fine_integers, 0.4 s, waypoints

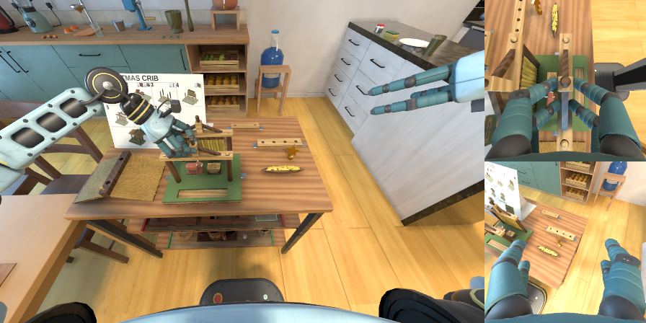R 442 -334 370, 69 32 -64, 42 -91 0, 112, tips 19 -66 131, 19 66 131, -19 66 131, -19 -66 131. L 475 142 193, 0 -55 -84, -100 0 0, 17, tips 19 16 130, 19 -16 131, -19 -12 129, -19 11 129. Base. Head -2 50. Camera 130 -3 541, 64 -2 -77, -3 -100 0
44158,-33354,37046,-26300,-5755,-12242,11170,1858,-6586,13115,1857,6573,13120,-1857,6574,13120,-1857,-6571,13121,47518,14152,19262,18918,-18932,5648,1672,1852,1645,13040,1857,-1647,13124,-1857,-1194,12947,-1857,1127,12938,0,0,0,-335,8737

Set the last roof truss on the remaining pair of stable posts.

44174,-33395,37030,-26303,-5757,-12241,11170,1858,-6583,13116,1857,6567,13123,-1857,6567,13123,-1857,-6567,13123,47532,14142,19196,18916,-18929,5643,3286,1852,2433,13040,1857,-2433,13023,-1857,-2225,12995,-1857,2361,13029,1,22,1,-331,8737
